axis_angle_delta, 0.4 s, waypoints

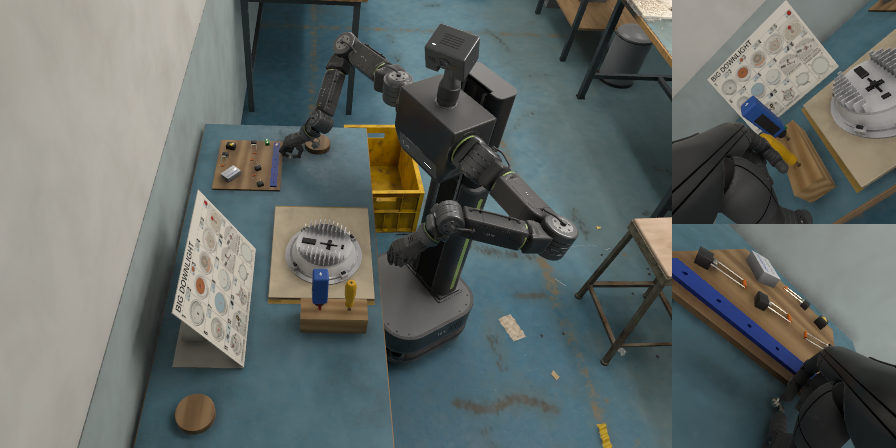R 360 -424 -12, 6 -4 -100, 81 -58 7, 5, tips 15 26 90, 15 52 91, 6 36 60, -8 34 53, -17 33 48. L 419 327 221, 0 0 -100, -91 42 0, 25, tips 13 -13 105, 13 -65 105, 5 -36 63, -8 -34 55, -18 -33 50. Base. Camera 1116 1035 1410, -38 -56 -74, -86 51 5

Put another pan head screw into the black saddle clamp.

right position: 0.0 0.0 -0.3; rotation: 0.04 -0.08 -1.00 0.6; gripper: 0.5; thumb: 0.0 -0.1 0.0; index: 0.0 -0.1 0.0; middle: 0.0 0.0 0.2; ring: 0.0 0.0 0.1; little: 0.0 0.0 0.2
left position: 0.1 0.0 0.0; rotation: -0.47 -0.88 -0.08 0.3; gripper: 2.5; thumb: 0.0 0.0 0.0; middle: -0.1 0.0 0.0; ring: 0.0 0.0 0.0; little: 0.0 0.0 0.0
base: 0.0 -0.1 0.0
